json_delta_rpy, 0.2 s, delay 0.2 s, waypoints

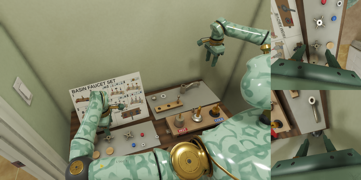R 594 -172 1080, 1 0 -100, 100 1 1, 49. L 406 477 967, 0 0 -100, -97 26 0, 67. Base. Camera -97 381 1675, 71 -9 -70, -23 -97 -10

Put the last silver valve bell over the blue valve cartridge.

{"right": {"position": {"x": 0.1, "y": -0.2, "z": 0.0}, "rotation": {"roll": -0.1, "pitch": -0.2, "yaw": 0.1}}, "left": {"position": {"x": 12.7, "y": 87.9, "z": -15.3}, "rotation": {"roll": 0.2, "pitch": 0.1, "yaw": -0.3}}, "base": {"forward": 0.2, "left": -0.3, "turn_left": 0.0}}
